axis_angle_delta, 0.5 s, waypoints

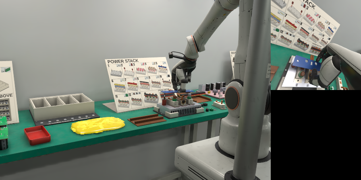R 573 -143 104, -2 1 -100, 95 -32 -2, 20, tips 24 37 154, 24 94 156, 9 63 96, -14 59 85, -30 58 77. Base. Camera -399 670 398, 85 -48 -22, -49 -87 2

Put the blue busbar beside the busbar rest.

position: 0.0 0.1 1.2; rotation: 0.71 0.63 -0.32 0.1; gripper: 0.5; thumb: 0.0 0.3 -0.1; index: 0.0 -0.2 -0.1; middle: 0.0 0.0 0.0; ring: 0.0 0.0 0.0; little: 0.1 0.0 0.0
base: 0.0 0.0 0.0
